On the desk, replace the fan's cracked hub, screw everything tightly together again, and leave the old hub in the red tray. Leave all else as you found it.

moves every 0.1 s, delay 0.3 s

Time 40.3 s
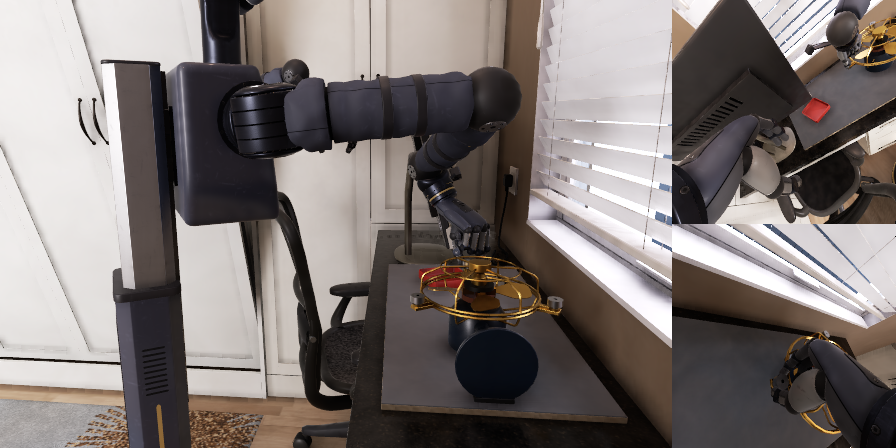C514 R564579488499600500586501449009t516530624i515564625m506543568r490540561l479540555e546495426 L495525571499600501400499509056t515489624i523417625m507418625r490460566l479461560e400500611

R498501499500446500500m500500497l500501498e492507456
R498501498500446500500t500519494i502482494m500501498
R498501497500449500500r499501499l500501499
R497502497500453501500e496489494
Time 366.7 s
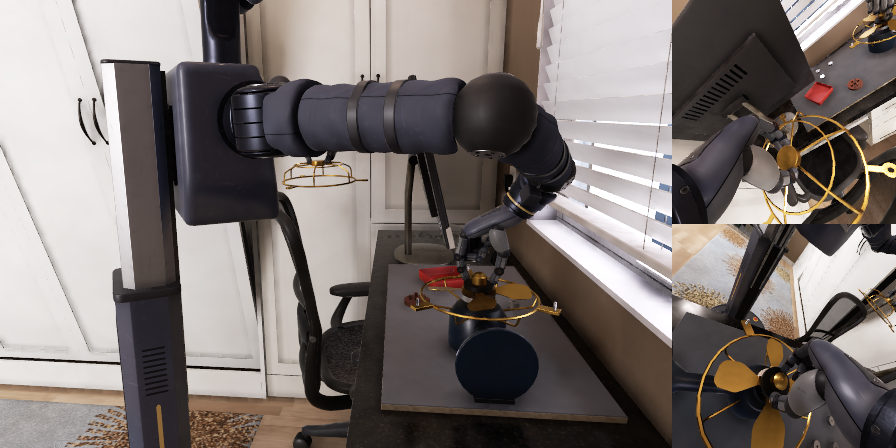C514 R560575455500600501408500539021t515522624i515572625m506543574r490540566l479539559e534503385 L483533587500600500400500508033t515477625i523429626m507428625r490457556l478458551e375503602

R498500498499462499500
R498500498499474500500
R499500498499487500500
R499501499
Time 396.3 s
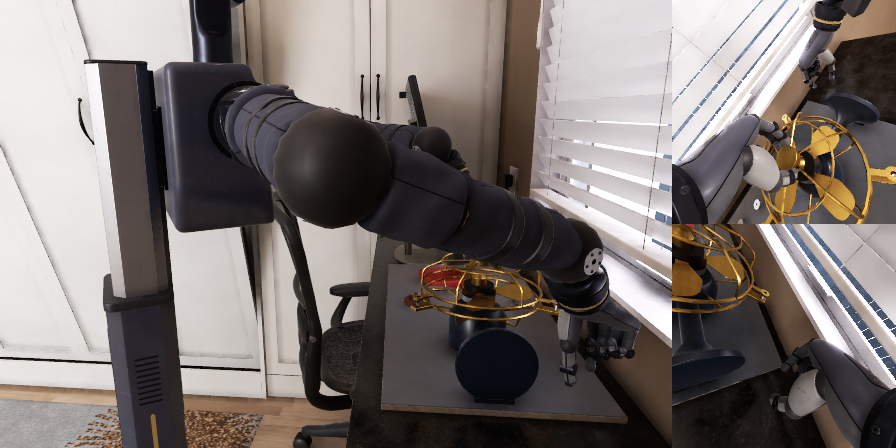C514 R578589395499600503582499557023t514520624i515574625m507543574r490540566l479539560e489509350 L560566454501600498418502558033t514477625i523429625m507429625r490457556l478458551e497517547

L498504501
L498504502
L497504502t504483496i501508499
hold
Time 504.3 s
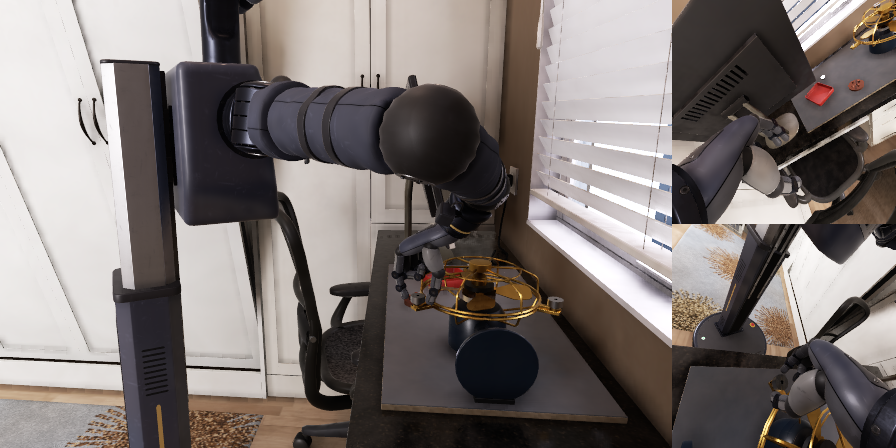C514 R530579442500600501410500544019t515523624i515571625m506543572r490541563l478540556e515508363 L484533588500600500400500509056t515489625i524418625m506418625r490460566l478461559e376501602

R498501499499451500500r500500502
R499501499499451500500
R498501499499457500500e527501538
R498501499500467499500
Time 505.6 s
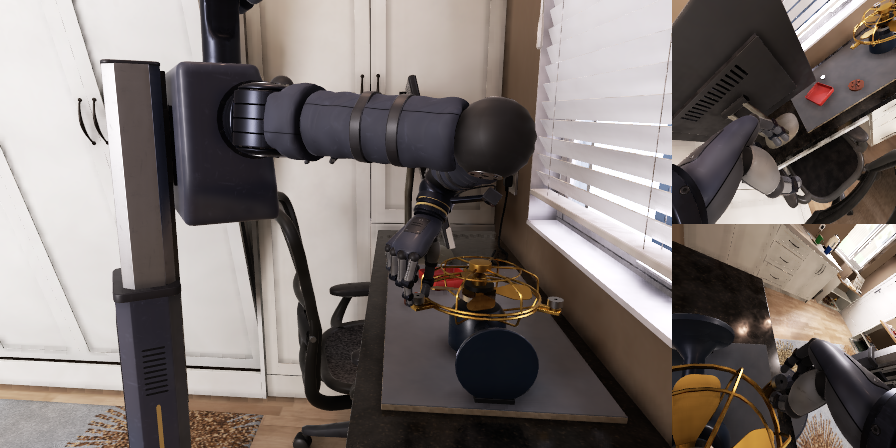C514 R530579442500600500431500428019t515523624i515571625m506543574r490540566l479539559e534509385 L484533588500600500400500509056t515489625i524418625m506418625r490460566l478461559e376501602

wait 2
R498501499
Rt501504500i500495500
hold
R498501499500501500500i500495500
Rt500503500i500495500
Rt500503500
R499501500500503500500t500499500i500499499
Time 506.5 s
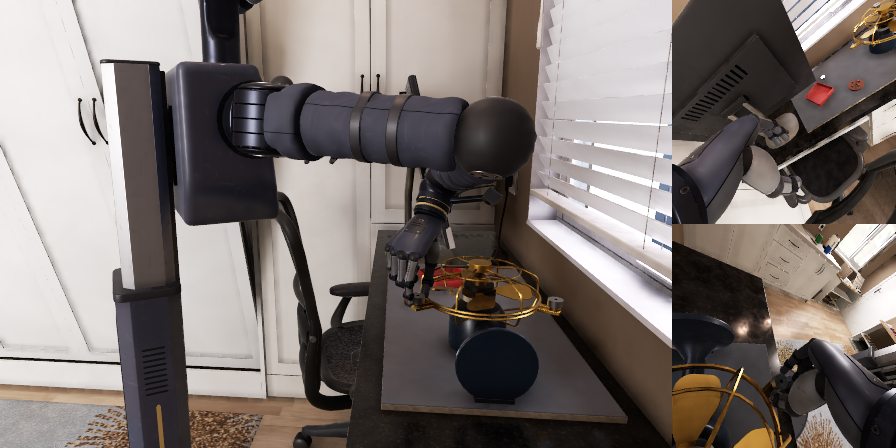C514 R530579442500600500431500428014t515526624i515567626m506543574r490540566l479539559e534509385 L484533588500600500400500509056t515489625i524418625m506418625r490460566l478461559e376501602

R499501500500511500500t501506499i501492498r500500499l500500499
R498501499500522500500t501513496i502485495m500500497r500500497l500500497
R499501499500535500500t502519494i503480493l501500497
R499501499500544500500m500500497r500500497e494500492
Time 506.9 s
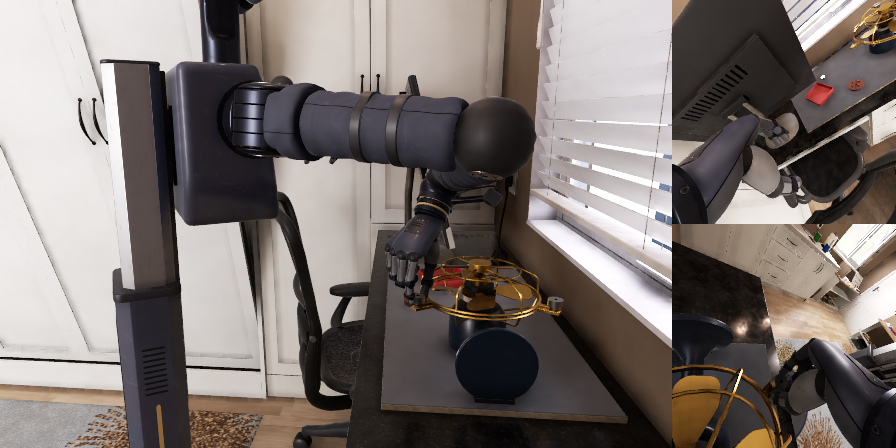C514 R530579442500600500429500430012t515527624i515565626m506543574r490540566l479539559e534509385 L484533588500600500400500509056t515489625i524418625m506418625r490460566l478461559e376501602

R499500499500548500500t503518495m500500497r500500497l501501497
R499500499500549499500m500500497
R499501499500549499500m500500497r500500497l500500498
R498501499500549500500m500500497r500500497l500500498
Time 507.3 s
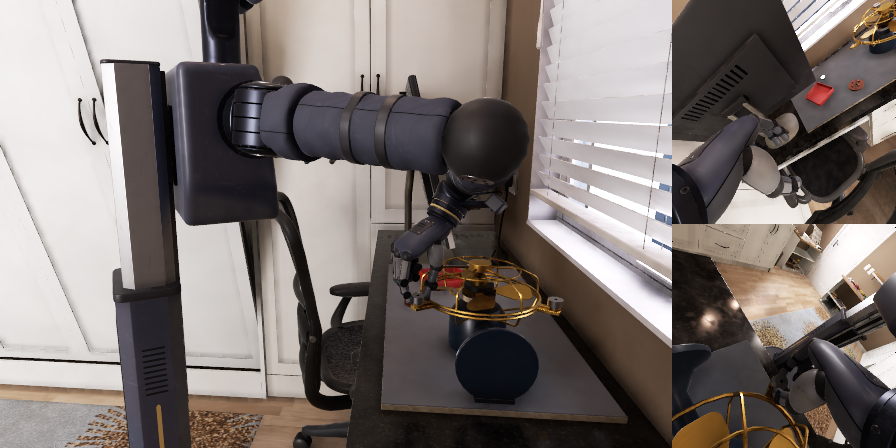C514 R530579442500600500402500480008t514529623i516563625m506543571r490540563l479539556e526509374 L484533588500600500400500509056t515489625i524418625m506418625r490460566l478461559e376501602

R498500499500549500500
R499501499500549500500t505518495m500500497r499501497l500501498
R499501499501549499500
R498500498500548499500
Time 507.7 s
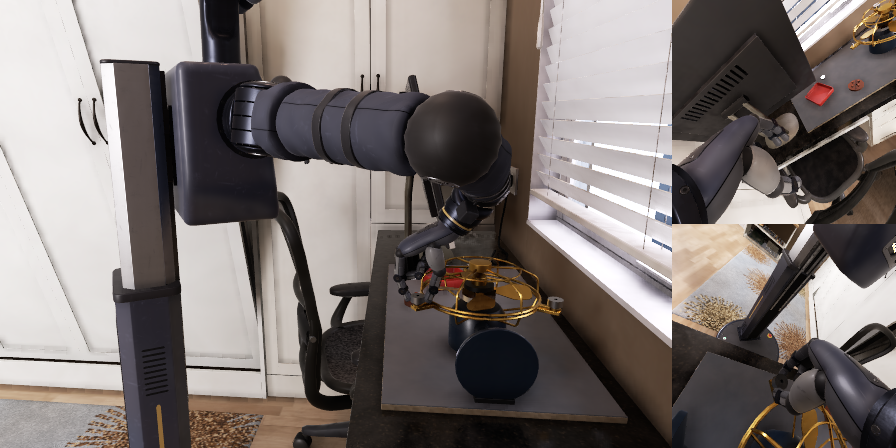C514 R530579442500600500410500544008t513529624i516563625m506543567r491540560l479540554e516508364 L484533588500600500400500509056t515489625i524418625m506418625r490460566l478461559e376501602

R498501498500546500500t504518494m500501498r500501499l500501499
R498501499500544500500
R498501498500538499500e497503499
R497501498501530499500m500501500r500501499
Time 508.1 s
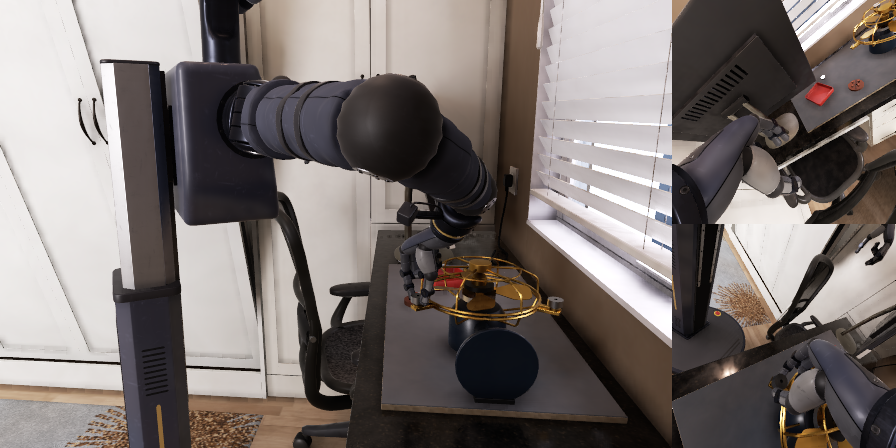C514 R530579442500600499464501593008t514530624i516563625m506543564r490541557l479541552e498505353 L484533588500600500400500509056t515489625i524418625m506418625r490460566l478461559e376501602

R497500499501518500500
R498501499500507500500
R498501499
hold
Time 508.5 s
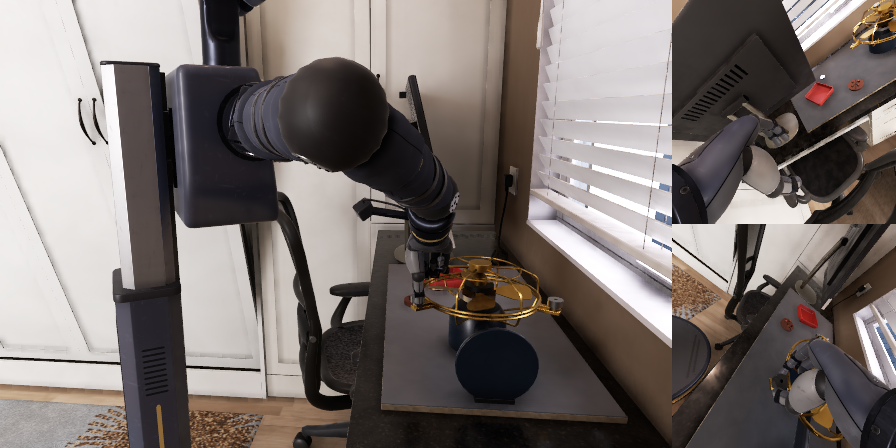C514 R530579442500600500520500598009t514530624i516563625m506545563r490542556l478541551e487503349 L484533588500600500400500509056t515489625i524418625m506418625r490460566l478461559e377502603

hold
hold
hold
R497500498
hold
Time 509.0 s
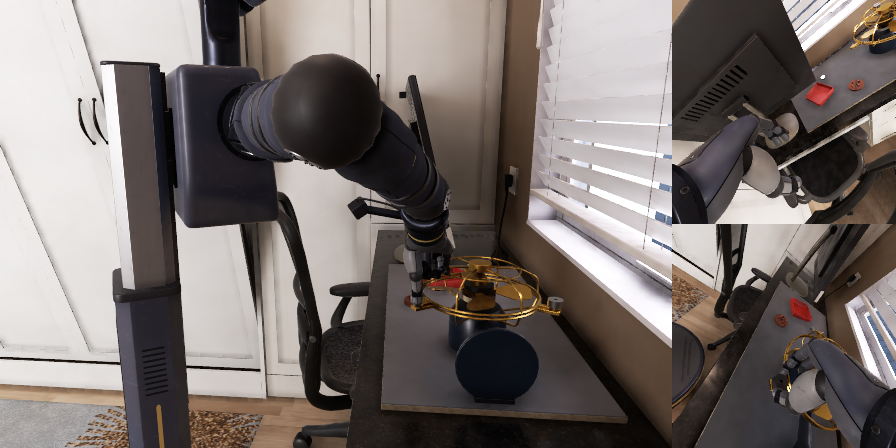C514 R530579442500600500526500597009t514530624i516563625m506545563r490542556l478541551e486502349 L484533588500600500400500509056t515489625i524418625m506418625r490460566l478461559e377502603

hold
Rt503512497i501488496
R497501498500498500500t501503499i500497499
R497501498500491500500t500499500i500501500
R498501499500483500500t500497500i501502500
R498501499500474500500t500496500i501502500
R499501498500466500500t500496500i501503500
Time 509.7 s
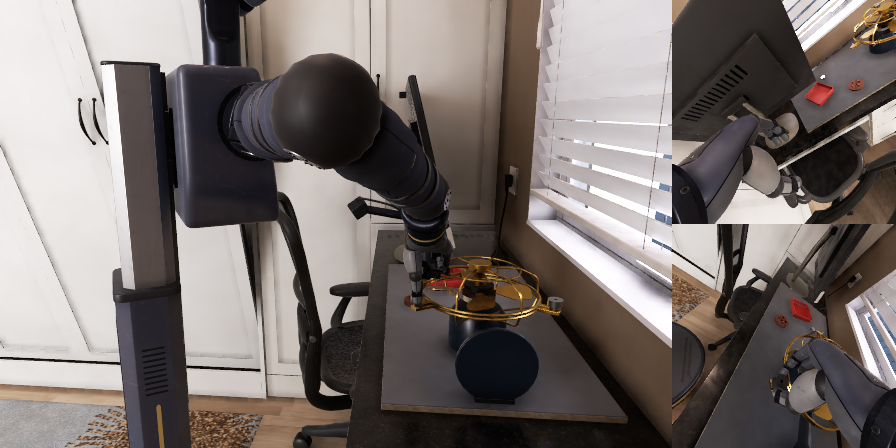C514 R529579442500600500523500597010t514529624i515564625m507545563r490542556l478541551e487502349 L484533588500600500400500509056t515489625i524418625m506418625r490460566l478461559e377502603

R499501498500462500500i500502500r500500501
R499501499500463500500i499502500m500499505r500498503l501498503e551512522
R498501500500470500500i499502500m500498507r500498506l500498505
R498501499500479500500m500498508r500499504l500499504
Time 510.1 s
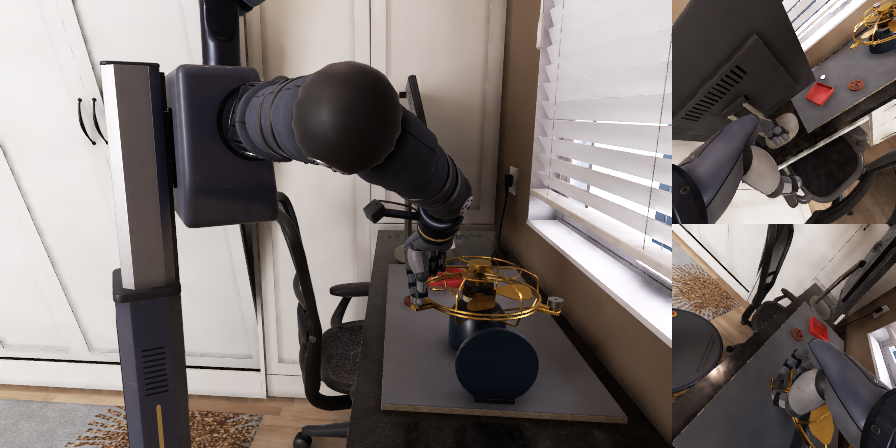C514 R529579442500600500481500598016t514525624i516568625m507545563r490542556l478541551e495505352 L484533588500600500400500509056t515489625i524418625m506418625r490460566l478461559e377502603

R498502499500489500500m500500506r500500503l500500502
Rr500500502l500500502
R498501498r500500502
Rm500500501r500500502
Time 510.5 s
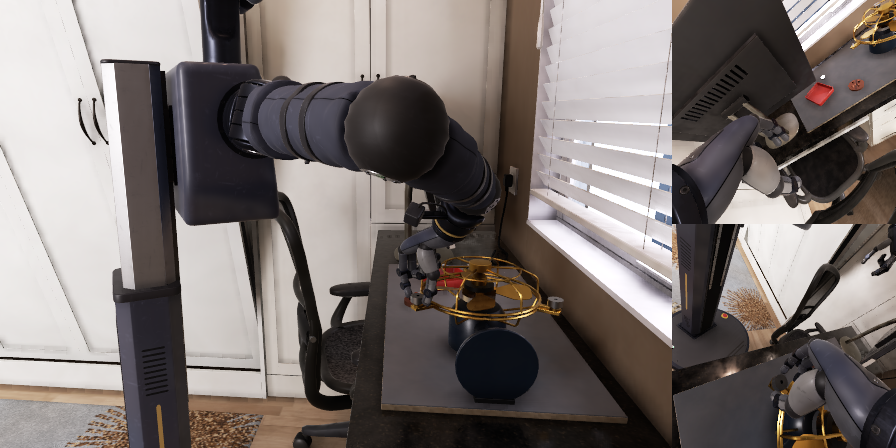C514 R529579442500600500444499583017t514524624i515570625m507543571r490541561l478540555e503506356 L484533588500600500400500509056t515489625i524418625m506418625r490460566l478461559e376501602

Rm500500501r500500502l501500502
Rr500500502
Rr500500502
R499502499l500500501
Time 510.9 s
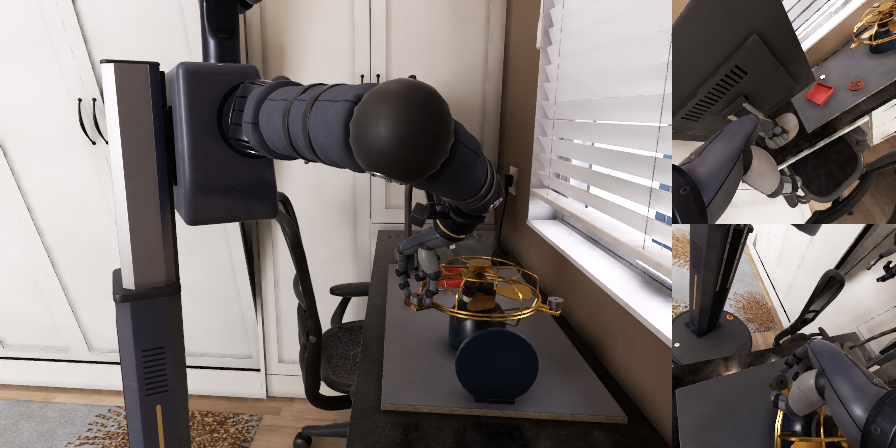C514 R529579442500600500443499582018t514524624i515570625m507543574r490541565l479539558e503506356 L484533588500600500400500509056t515489625i524418625m506418625r490460566l478461559e376501602

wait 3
R499500499t501504500i500496500
hold
Ri500495500
R499501498500501500500t500503501i500495500
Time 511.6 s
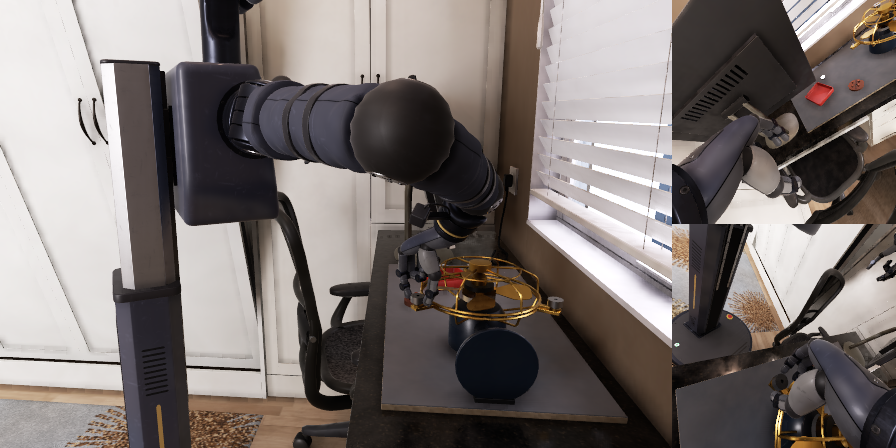C514 R530579442500600500443499582018t514524624i515570625m507543574r490541566l478539559e503506356 L484533588500600500400500509056t515489625i524418625m506418625r490460566l478461559e376501602

hold
R498501499499502500500t500503500i499500500
R498501499499509500500t501505498i501493498r500500499
R498501499500517499500t501511496i502487496m500500497r500500497l500500497
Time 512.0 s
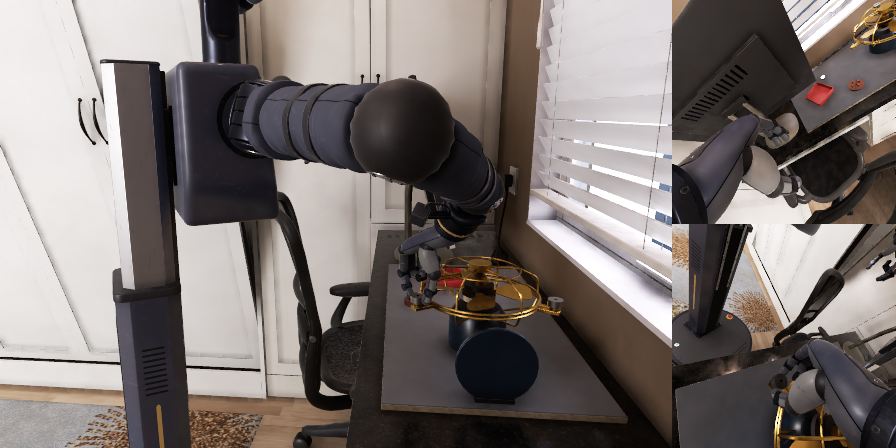C514 R530579442500600501443499583012t515528624i515566626m507543574r490541566l478539559e503506356 L484533588500600500400500509056t515489625i524418625m506418625r490460566l478461559e376501602

R498501499500526499500t501509497i502489497l501500497
R498501498500533500500t501507498i501491498m500500497r500500497
R498501498500537500500t502508498i501492498m500500497r500500497l501501498
R499501498500536499500i501491497m500500497l501501498
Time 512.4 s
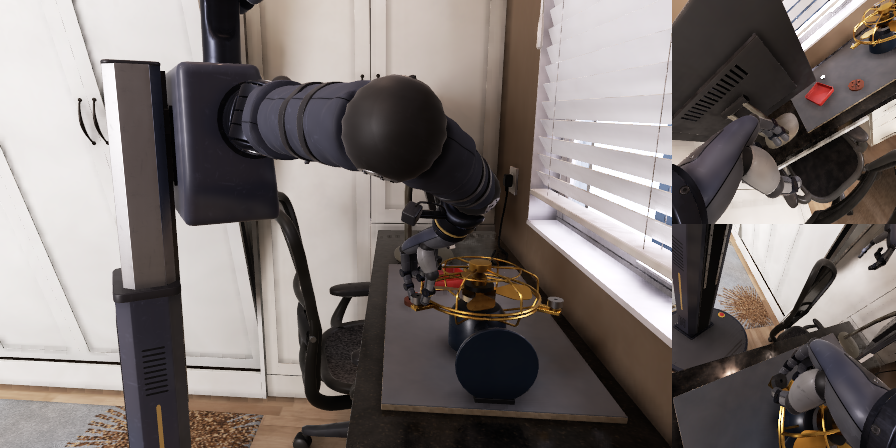C514 R530579442500600500455500589009t515530624i515564625m507544573r490541565l478539558e500505354 L484533588500600500400500509056t515489625i524418625m506418625r490460566l478461559e376501602

R499501498500530499500t503511498i501489497m500500497r500500497l500500498
R499501498500521500500i501488496m500500497l500500498
R498501498500511500500t504510498i501490497m500500497r500500497l500500498
Rt504508498i501491498m500500497l500501498
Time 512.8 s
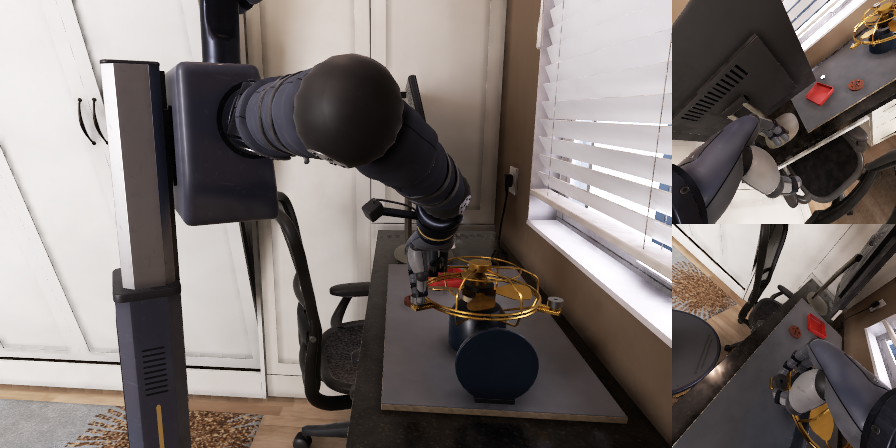C514 R530579442500600500506500600009t513530624i516563625m507544569r490541561l479540555e490501350 L484533588500600500400500509056t515489625i524418625m506418625r490460566l478461559e376501602

R499501498500501500500t504510497i501489497m500500497r499501498l500501498
Rt505512496i502487496m500501498
Rt503510497i501490497r500501499
Rt501503499i501497499m500500501r501500500
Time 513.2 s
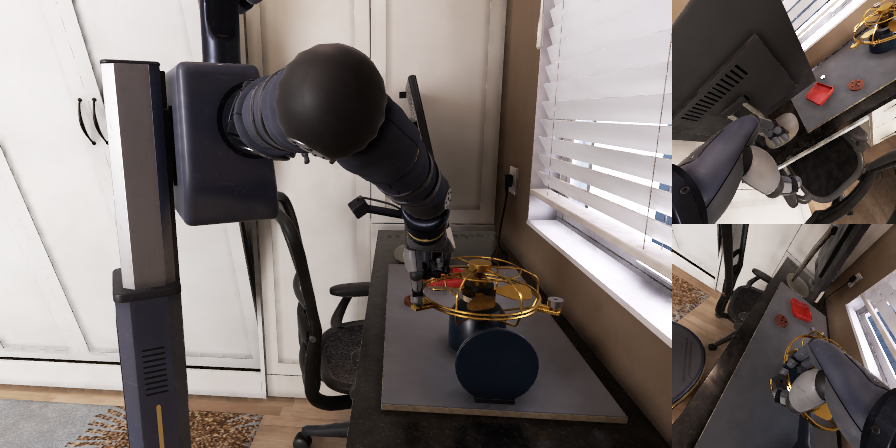C514 R530579442500600500525500597008t513530624i516563625m507544565r491540558l479540552e487500349 L484533588500600500400500509056t515489625i524418625m506418625r490460566l478461559e376501602

R498501499500498499500t500499500i500501500r501499501l500500501
R498501499500491499500t500498500i500502500r500499501
R498502498500483500500t500497500i500503500
R498502498500474500500t500496500i500504500
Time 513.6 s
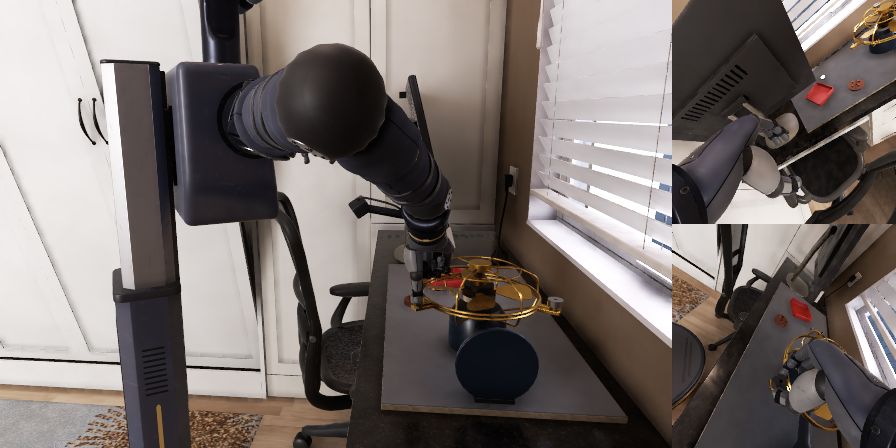C514 R530579442500600500526500597009t514530624i516563625m507545563r490541557l478541551e487500349 L484533588500600500400500509056t515489625i524418625m506418625r490460566l478461559e376501602

R498501499500466500500t501496500i500505500m500499505r500500502l501498503
R499501499500463500500m500500506r499501505l500499503
R499501499500463500500i499502500m499500506l500499503
R498501499500470500500m499500505r500500503l500500502
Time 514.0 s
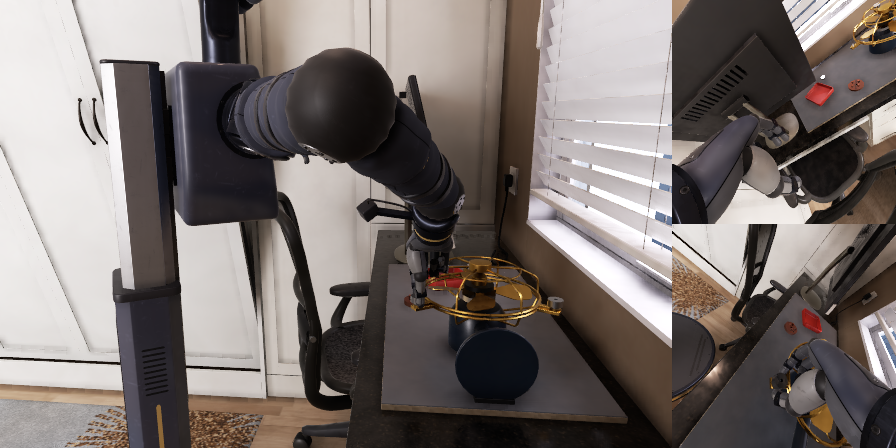C514 R530579442500600500502500600014t513526624i516567625m507544564r491540558l478541552e490501350 L484533588500600500400500509056t515489625i524418625m506418625r490460566l478461559e376501602

R498501500500478500500m500500502r500500502
R498502499499488500500m500500502r500500502l500500502
Ri500499500m500500502r500500502
Rr500500502
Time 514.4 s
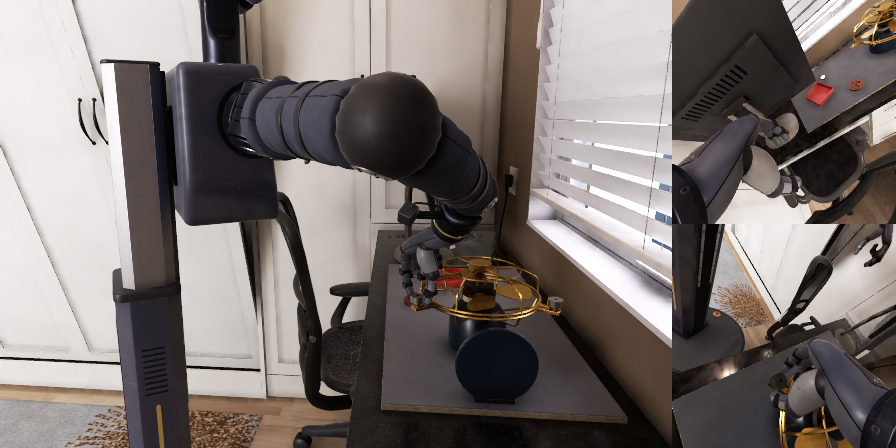C514 R530579442500600501448499586018t514524624i515571625m506543572r490541563l478540556e503506355 L484533588500600500400500509056t515489625i524418625m506418625r490460566l478461559e376501602

Rl501500502
Rt501503501i500495500r500499501
hold
R498501499500501500500t500504500i500494500
Rt500505500i500495500
